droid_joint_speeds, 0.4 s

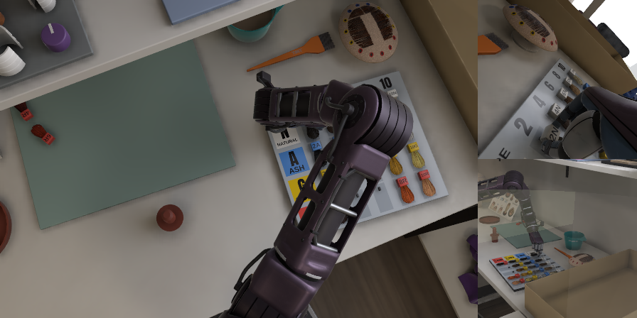R joints -8 115 -43 113 -106 68 -25, 211 -542 43, -1 0 -100, -63 -78 1, 8, tips 13 24 104, 13 52 105, 5 38 53, -8 36 47, -18 35 42. Torso joints 572. Base. Camera 126 -166 1130, 14 -19 -97, -81 -59 0

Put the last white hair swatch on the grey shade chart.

[-0.02, -0.03, 0.03, -0.02, -0.01, 0.02, -0.02, 1.00, 0.000, 0.000, 0.000, 0.000, 0.000, 0.000, 0.000, 0.000, 0.000, 0.000, 0.000, 0.000, 0.000, 0.000, 0.000, 0.000, 0.000, 0.000, 0.000]
